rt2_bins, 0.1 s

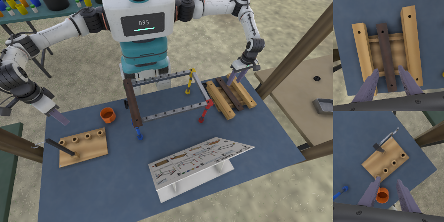R 474 -433 253, -1 0 -100, -74 -68 1, 46. L 368 489 124, 0 0 -100, 10 -99 0, 56. Base. Camera 880 -90 854, -48 15 -86, 25 97 3

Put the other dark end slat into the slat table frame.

0 128 128 128 128 128 128 163 128 128 119 128 128 128 143 128 128 128
